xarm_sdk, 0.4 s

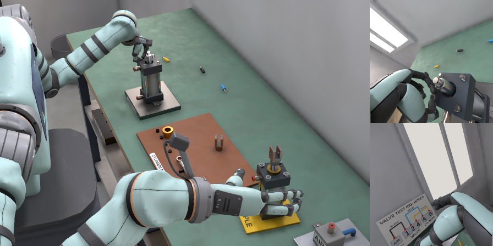R 411 -419 491, 72 57 -39, 63 -77 4, 81, tips 13 -10 103, 18 89 104, 3 90 105. L 359 534 165, 0 0 -100, -42 -91 0, 1, tips 9 -29 90, 21 -47 92, 6 -37 60. Base. Camera 161 -938 1066, 18 76 -62, 97 -25 -3
right.set_servo_cartesian([410.6, -419.0, 490.6, 174.1, -67.0, 44.6])
right.set_gripper_position(850)
right.move_thumb(12.6, -10.3, 103.3)
right.move_index(17.8, 89.0, 104.3)
right.move_middle(3.4, 89.6, 105.3)
left.set_servo_cartesian([359.4, 533.8, 165.3, 179.9, 0.1, -24.9])
left.set_gripper_position(6)
left.move_thumb(9.3, -28.9, 90.3)
left.move_index(21.2, -47.0, 92.4)
left.move_middle(5.5, -37.1, 59.9)
base.move(0.0, 0.0, 0.0)

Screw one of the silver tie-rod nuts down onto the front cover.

right.set_servo_cartesian([410.4, -418.3, 490.9, 173.9, -67.0, 44.8])
left.set_servo_cartesian([358.8, 534.5, 164.5, 179.9, 0.1, -24.9])
left.set_gripper_position(65)
left.move_thumb(7.6, -24.6, 90.1)
left.move_index(22.5, -51.3, 92.3)
left.move_middle(5.5, -37.1, 59.6)
